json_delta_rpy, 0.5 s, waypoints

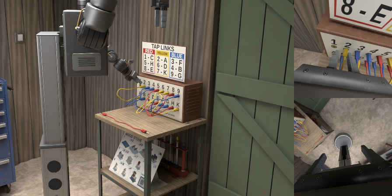R 378 -79 1444, 0 0 -100, 0 -100 0, 110. L 422 697 1012, 67 38 -64, 49 -87 0, 26. Base. Camera 12 -1576 1510, 20 95 -26, 98 -20 2

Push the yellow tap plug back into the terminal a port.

{"right": {"position": {"x": 0.3, "y": 1.3, "z": -0.1}}, "left": {"position": {"x": -19.8, "y": 34.6, "z": -37.8}, "rotation": {"roll": -0.1, "pitch": 0.0, "yaw": 0.0}}, "base": {"forward": -0.1, "left": 0.0, "turn_left": 0.0}}
